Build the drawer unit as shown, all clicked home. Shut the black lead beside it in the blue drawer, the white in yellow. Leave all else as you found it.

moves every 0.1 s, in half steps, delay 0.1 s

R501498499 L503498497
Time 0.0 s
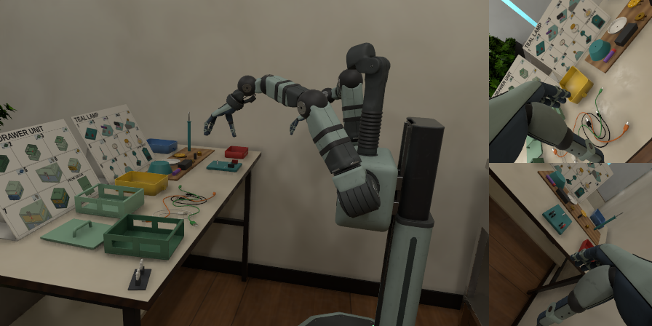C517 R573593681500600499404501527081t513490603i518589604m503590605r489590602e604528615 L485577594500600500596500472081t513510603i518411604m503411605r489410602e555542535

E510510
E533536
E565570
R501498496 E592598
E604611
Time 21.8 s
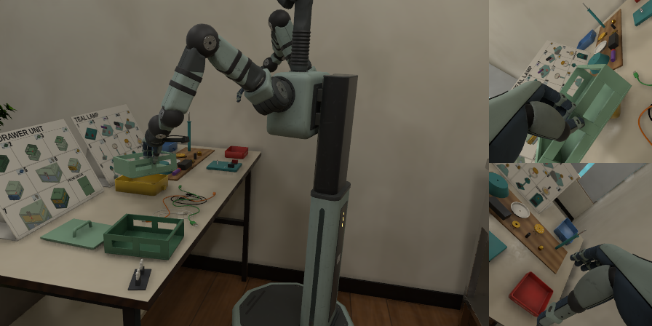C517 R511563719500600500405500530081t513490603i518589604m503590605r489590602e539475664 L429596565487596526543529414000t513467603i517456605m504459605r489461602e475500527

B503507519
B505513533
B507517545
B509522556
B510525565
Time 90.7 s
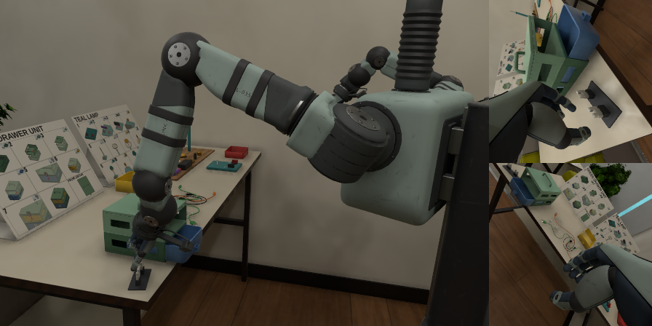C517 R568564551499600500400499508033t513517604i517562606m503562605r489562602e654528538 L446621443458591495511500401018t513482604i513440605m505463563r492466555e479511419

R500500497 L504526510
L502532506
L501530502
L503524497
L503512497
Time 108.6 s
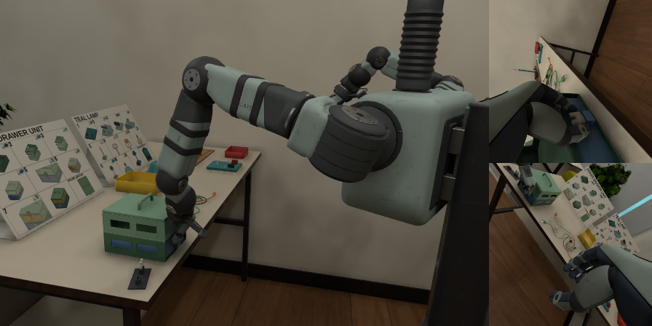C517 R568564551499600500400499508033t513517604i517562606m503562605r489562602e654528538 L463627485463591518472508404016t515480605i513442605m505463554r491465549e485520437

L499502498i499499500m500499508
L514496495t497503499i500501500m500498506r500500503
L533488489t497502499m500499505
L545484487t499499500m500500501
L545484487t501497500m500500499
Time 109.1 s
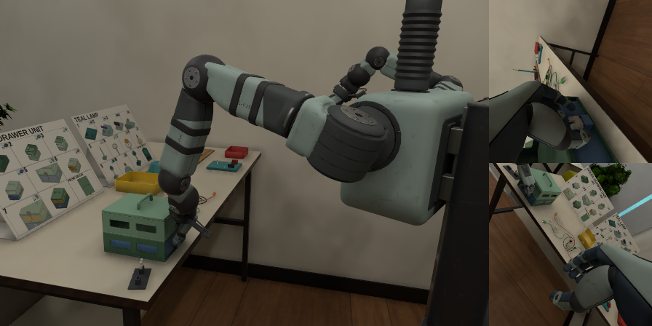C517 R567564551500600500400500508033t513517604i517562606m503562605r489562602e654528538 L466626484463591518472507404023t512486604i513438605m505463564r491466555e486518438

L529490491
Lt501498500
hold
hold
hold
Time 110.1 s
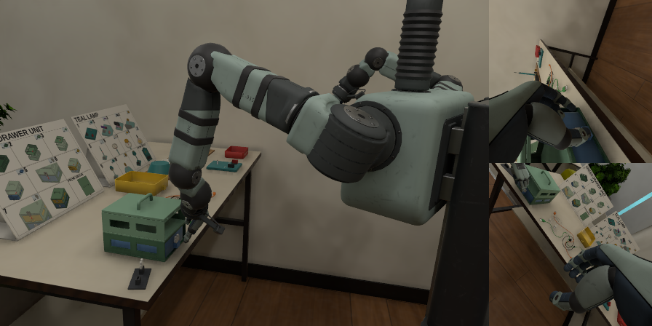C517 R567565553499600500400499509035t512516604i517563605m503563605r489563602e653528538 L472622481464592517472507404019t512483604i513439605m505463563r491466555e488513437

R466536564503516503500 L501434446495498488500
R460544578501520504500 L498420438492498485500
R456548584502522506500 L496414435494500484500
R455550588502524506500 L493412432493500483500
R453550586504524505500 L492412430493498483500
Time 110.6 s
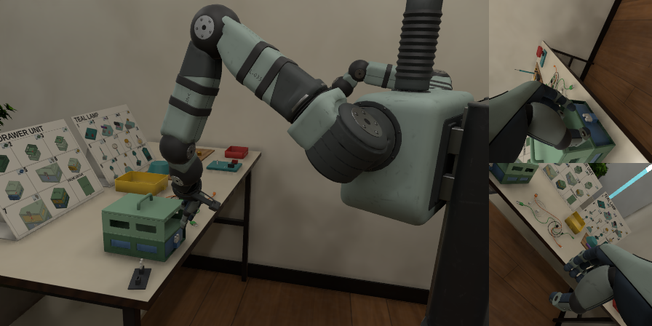C517 R557575571497600501403497525036t512515604i517563605m503563605r489564602e646524542 L472605467474596512473505404019t512483604i513439605m505463563r491466555e491496425

R453548586504524505500 L489412430493498483500
R455548585504522507500 L487412431493500483500
R456546584504522507500e428518521 L485412431493500483500
R461540571502520506500 L483414432492498485500
R468532557501516504500 L481418436492498485500
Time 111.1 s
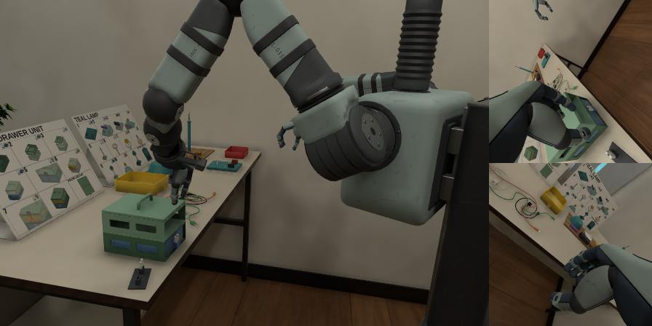C517 R544590596493600504411492546036t512515604i517563605m503563605r489564602e625525548 L469580448490599505475503403019t512483604i513439605m505463563r491466555e503478406

R478522541503512503500 L482428444492500485500
R486514526503508503500 L485440452495500488500
R494506511 L491458465496500493500
L496472477498500494500
L498486489
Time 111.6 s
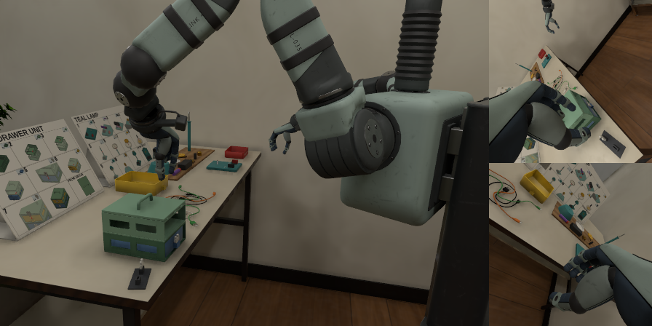C517 R539594605491599505415490552036t512515604i517563605m503563605r489564602e618527549 L465564436499600500475500403019t512483604i513439605m505463563r491466555e508475397

hold
hold
hold
hold
B502499503
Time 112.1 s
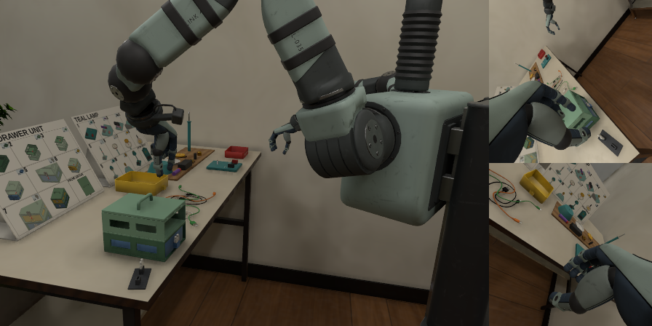C517 R539594605491599505415489552036t512515604i517563605m503563605r489564602e618527549 L465563435500600500475500403019t512483604i513439605m505463563r491466555e507475396

B509496514
B520491529
B531486544
B539482556
B546479565
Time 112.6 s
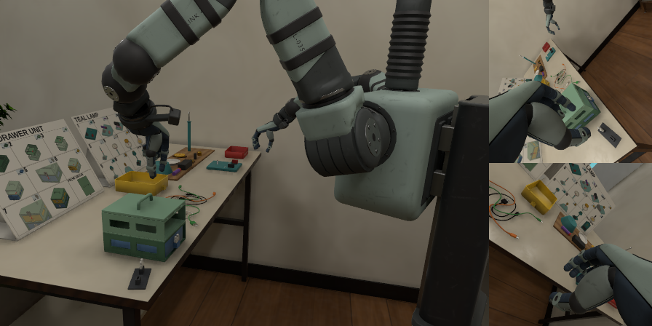C517 R513594608490599504410489542036t512515604i517563605m503563605r489564602e597527563 L460563431500600500487500401019t512483604i513439605m505463563r491466555e505475398

B551478571
B553478574
B551479573
B548480569
B542482561
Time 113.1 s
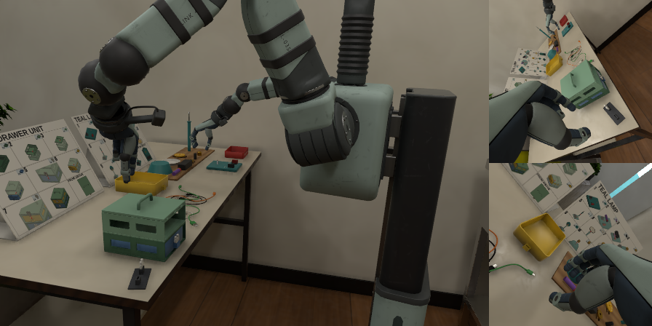C517 R459595608490599502402490519036t512515604i517563605m503563605r489564602e557527582 L449563424500600500511500401019t512483604i513439605m505463563r491466555e502475401

B534485549
B524488535
B514493520
hold
hold
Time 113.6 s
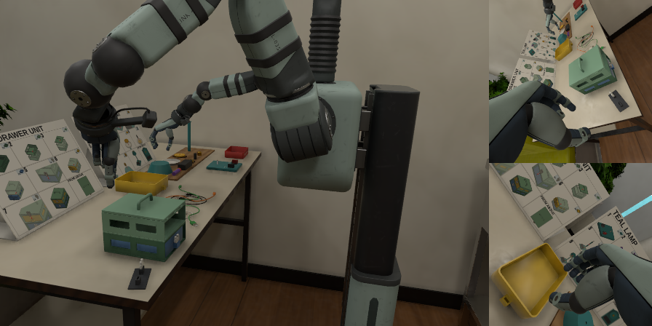C517 R428595602490599500401490506036t512515604i517563605m503563605r489564602e525527590 L444563418500600500524500403019t512483604i513439605m505463563r491466555e500475403

hold
hold
hold
hold
hold
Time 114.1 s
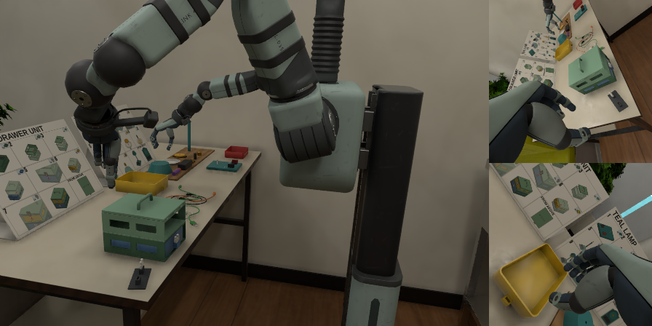C517 R429595602490599500401490506036t512515604i517563605m503563605r489564602e525527590 L444563417500600500524500403019t512483604i513439605m505463563r491466555e500475403

hold
R503520497
R501548496500498500500
R499576496
R499588496500498500500
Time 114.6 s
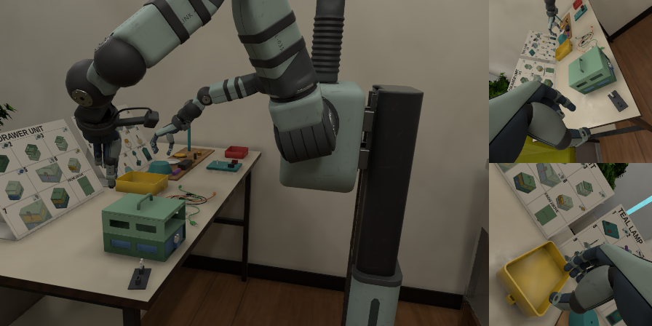C517 R429601601490599500401490505036t512515604i517563605m503563605r489564602e524529590 L444563417500600500524500403019t512483604i513439605m505463563r491466555e500475403

R501582494
R501560496500498502500
R501530496
hold
R501498498
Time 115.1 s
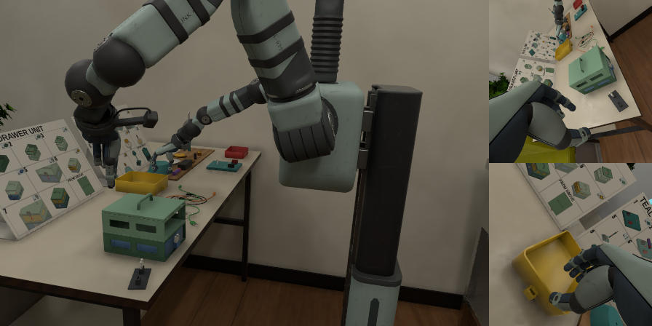C517 R429617601489599500401489504036t512515604i517563605m503563605r489564602e520538589 L444563417500600500524500403019t512483604i513439605m505463563r491466555e500475403

hold
hold
R505504495
R506512492 L502500500
R508522490
R508532490
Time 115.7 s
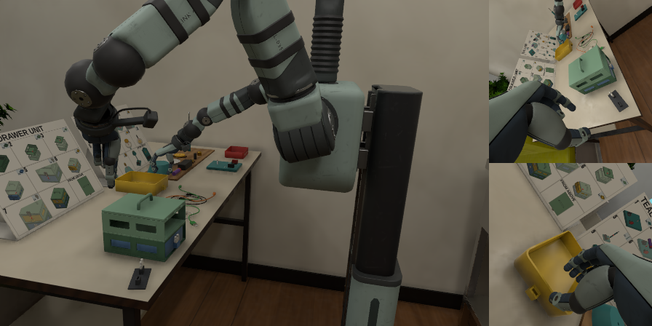C517 R429618600489599500401489504036t512515604i517563605m503563605r489564602e520538589 L444563417500600500524500403019t512483604i513439605m505463563r491466555e500475403

R506538492
R505540497
R503538497
R502534500
R501526498
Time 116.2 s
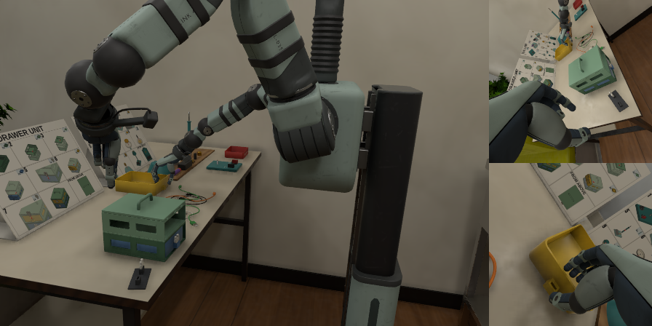C517 R430628599489599500401489504036t512515604i517563605m503563605r489564602e518544588 L444563417500600500524500403019t512483604i513439605m505463563r491466555e500475403

R502518500
hold
hold
hold
hold
hold
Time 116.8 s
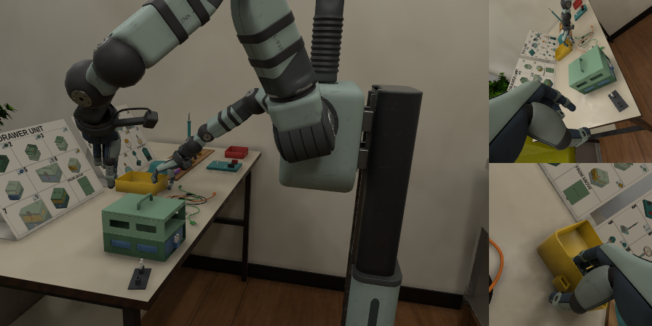C517 R430633599489599500401489504036t512515604i517563605m503563605r489564602e516546586 L444563417500600500524500403019t512483604i513439605m505463563r491466555e500475403

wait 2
Rt500504500i500496500m500497500r500496500
Rt500505500i500495500m500495500r500494500
Rt500505500i500494500
Rt500504500i500494500m500495500r500494500
Rt500504500i500494500m500495500r500494500
Ri500494500m500495500r500494500
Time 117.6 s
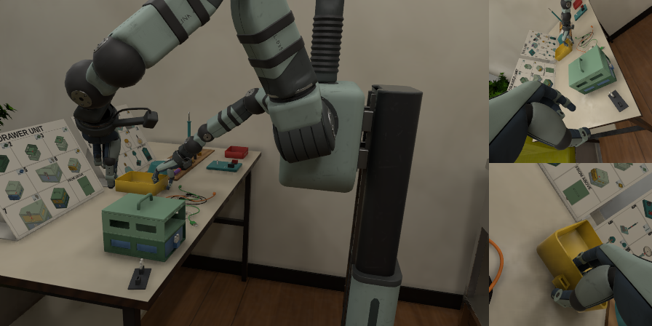C517 R430633599489599500401489504022t513521604i517555606m503557605r489555602e516546586 L444563417500600500524500403019t512483604i513439605m505463563r491466555e500475403

Rt500504500i500494500m500495500r500494500
Rt500504500i500494500m500495500r500494500
Rt500504500i500494500m500495500r500494500
Rt500499500i500499499m500495500r500494500
R502498500m500495500r500494500
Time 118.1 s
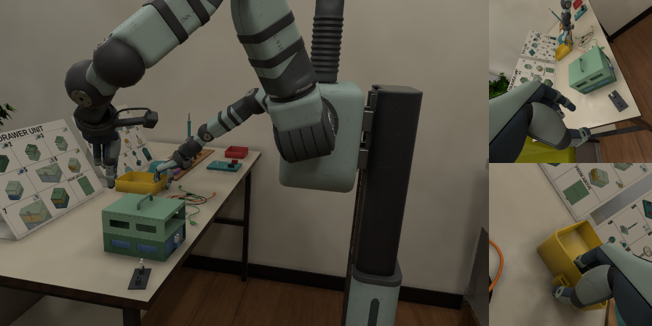C517 R430633599489599500401489504013t513523605i517550606m503549605r489546603e516546586 L444563417500600500524500403019t512483604i513439605m505463563r491466555e500475403

Rm500495500
Rm500495500
Rt500506499i500498500m500500499r501499499
Rt501514497i500495499m501499499
Rt502520494i500491497m501497498
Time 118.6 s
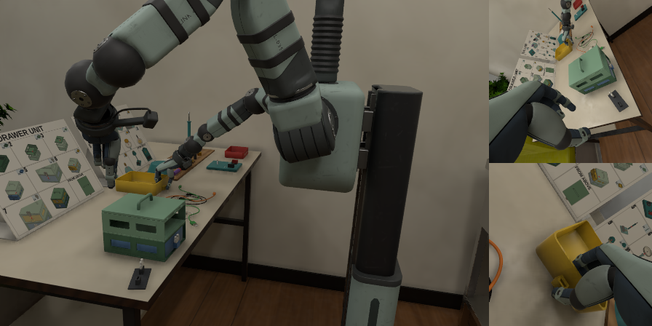C517 R430633599489599500401489504012t513522605i517549605m503546605r489543603e516546586 L444563417500600500524500403019t512483604i513439605m505463563r491466555e500475403

Rt501520494i500490496m501495497r500497499
Ri499489496m500493497r500496498
hold
Rr501496498
hold
R502494500
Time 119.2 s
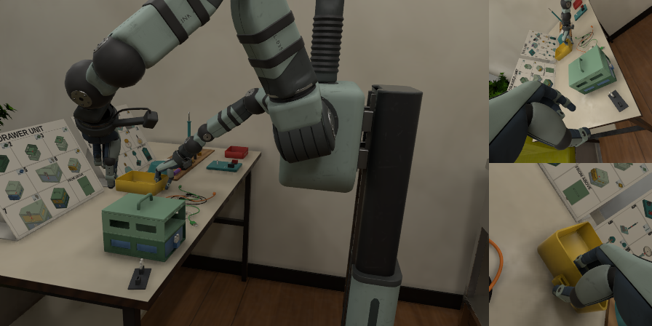C517 R430633599489599500401489504010t513525605i517548605m503546605r489543602e516546586 L444563417500600500524500403019t512483604i513439605m505463563r491466555e500475403

R501486498
R503474495
R508460490e517482512
R516448480r500498499e529470518
R525440465
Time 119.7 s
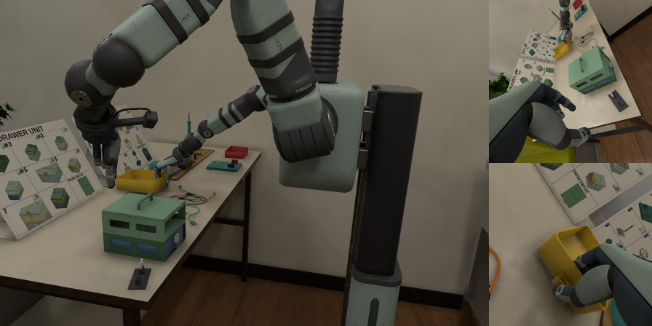C517 R431627597489599500401489504010t514525605i517549605m503546605r490543602e521542589 L444563417500600500524500403019t512483604i513439605m505463563r491466555e500475403

R534442451500498502500
R543452437
R552462424500498500500
R556470415500496502500
R559476410500496502500
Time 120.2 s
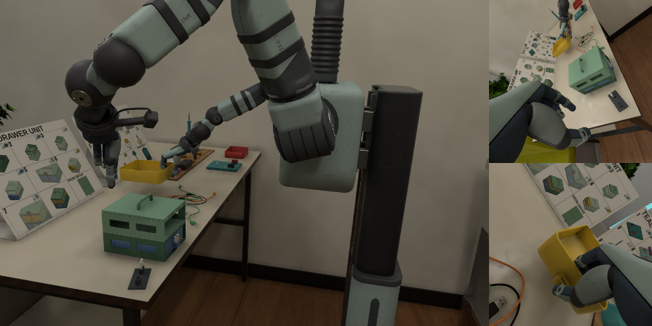C517 R441614582488599500401488503010t514525605i517549605m503546605r489543602e533534594 L444563417500600500524500403019t512483604i513439605m505463563r491466555e500475403

R561478410500496502500t499519494
R561476410499496502500
R561476410499496502500e520502506
R557478417i500488495e513502503
R549482429500496500500
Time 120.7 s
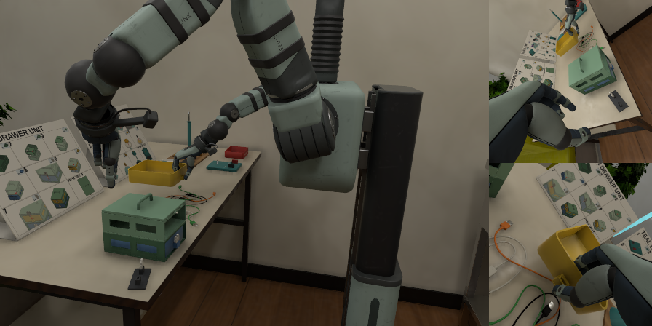C517 R455609561486599500401486499010t513525605i517549605m503546606r489543602e540533596 L444563417500600500524500403019t512483604i513439605m505463563r491466555e500475403

R538486442
R527490459
R517494477500498502500
R508496490
hold
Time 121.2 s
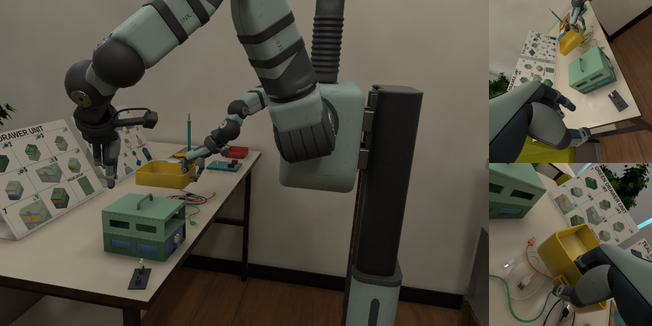C517 R464606548486599500401486497010t513525605i517549605m503546606r489543602e540532596 L444563417500600500524500403019t512483604i513439605m505463563r491466555e500475403

hold
hold
hold
Rt498519493r501498500
hold
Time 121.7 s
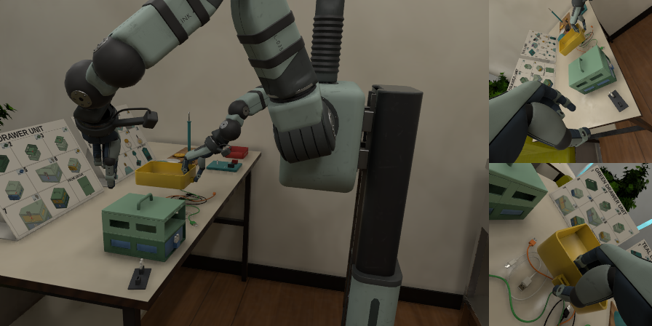C517 R464606548486599500401486497010t513525605i517549605m503546606r489543603e540532596 L444563417500600500524500403019t512483604i513439605m505463563r491466555e500475403

R502500500
Rm501493496r500496498
hold
hold
B498502497
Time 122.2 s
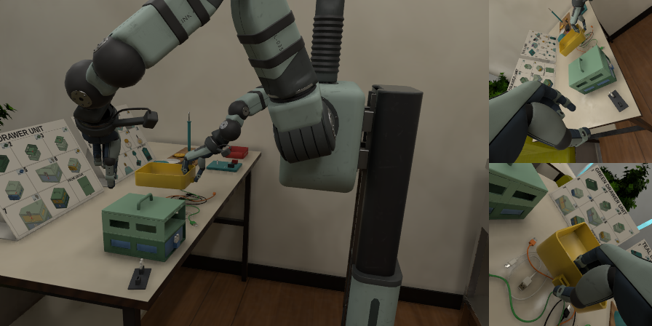C517 R464606548486599500401486497010t512525604i517548605m503546605r489543603e540532596 L444563417500600500524500403019t512483604i513439605m505463563r491466555e500475403

B490507487
B480514473
R507494494 B470522459
B461529448
B454535438
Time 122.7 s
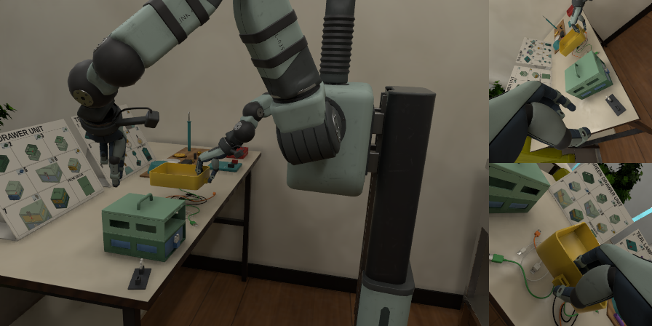C517 R479607548486599501401486506010t512525604i517548605m503546605r489543603e555532590 L447563420500600500515500401019t512483604i513439605m505463563r491466555e501475400

B451539432
B449541428
B449540429
B451538432
B456535438
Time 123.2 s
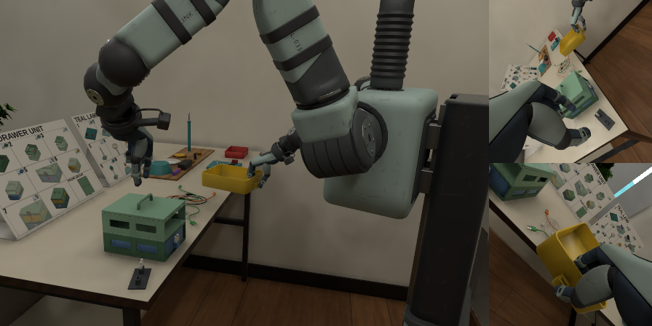C517 R524606536486599505406486532010t512525604i517548605m503546605r489543603e612532555 L459563422500600500488500401019t512483604i513439605m505463563r491466555e505475389

B462530447
B470523459
B480515472
B490507486
hold
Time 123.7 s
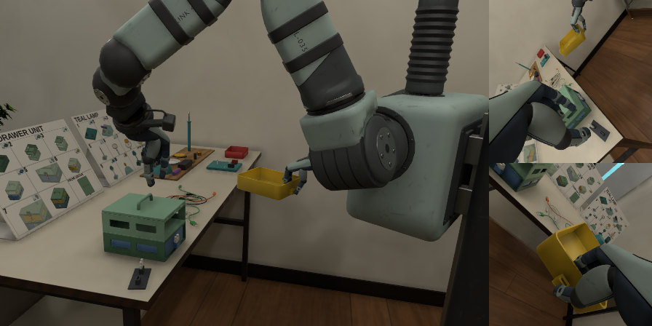C517 R544606526487599507412485545010t512525604i517548605m503546605r489543603e633532533 L464563421500600500475500403019t512483604i513439605m505463563r491466555e506475383

hold
hold
hold
hold
hold
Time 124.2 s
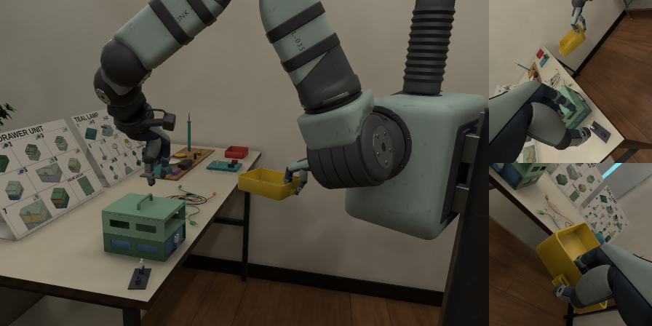C517 R544606528487599507412486544010t512525604i517548605m503546605r489543603e633532534 L464563423500600500475500403019t512483604i513439605m505463563r491466555e506475383

Rt500519494
hold
hold
hold
R494502487501496501500
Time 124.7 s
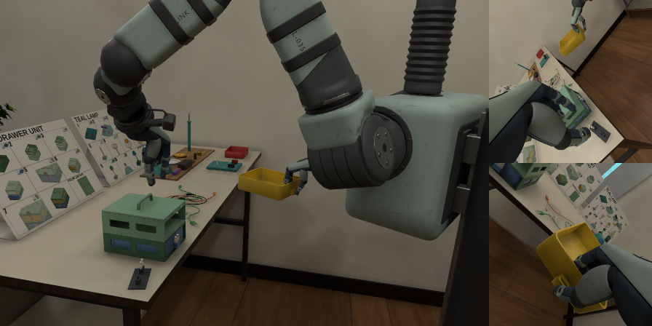C517 R544606527487599507412486544010t512525605i517548605m503546605r489543603e633532534 L464563422500600500475500403019t512483604i513439605m505463563r491466555e506475383

R483508478503492503500
R468516461503486503500
R453524448502482506500
R443528436504478507500
R438532430505476509500
